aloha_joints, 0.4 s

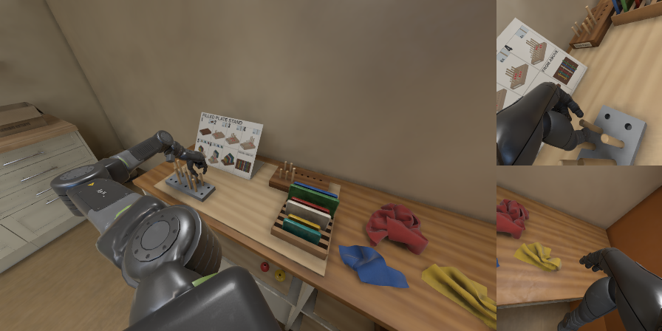R joints 111 49 -92 108 -106 79 -119, 501 -189 313, 0 0 -100, 100 0 0, 96, tips 15 -12 123, 21 106 124, 4 106 125, -13 107 122, -28 104 102. L joints 104 123 -106 71 121 -63 -66, 149 728 117, 6 -1 -100, -99 9 -6, 9, tips 15 -29 125, 15 -64 125, 6 -43 74, -10 -41 66, -21 -39 60. Torso joints 326. Base. Head 60 36. Camera 43 78 612, 40 70 -59, 86 -51 -2
[1.820, 2.144, -1.845, 1.247, 2.117, -1.101, -1.159, 0.10, 0.015, -0.029, 0.125, 0.015, -0.064, 0.125, 0.006, -0.043, 0.074, -0.010, -0.041, 0.066, -0.021, -0.039, 0.060, 1.932, 0.852, -1.613, 1.892, -1.848, 1.380, -2.071, 1.00, 0.015, -0.012, 0.123, 0.021, 0.106, 0.124, 0.004, 0.106, 0.125, -0.013, 0.107, 0.122, -0.028, 0.104, 0.102, 0.326, 0.000, 0.000, 0.000, 1.041, 0.625]

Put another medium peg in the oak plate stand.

[1.830, 2.146, -1.863, 1.244, 2.119, -1.091, -1.169, 0.00, 0.015, -0.040, 0.125, 0.015, -0.056, 0.125, 0.006, -0.043, 0.074, -0.010, -0.041, 0.066, -0.021, -0.039, 0.060, 1.932, 0.852, -1.613, 1.892, -1.848, 1.380, -2.071, 1.00, 0.015, -0.012, 0.123, 0.021, 0.106, 0.124, 0.004, 0.106, 0.125, -0.013, 0.107, 0.122, -0.028, 0.104, 0.102, 0.326, 0.000, 0.000, 0.000, 1.041, 0.625]
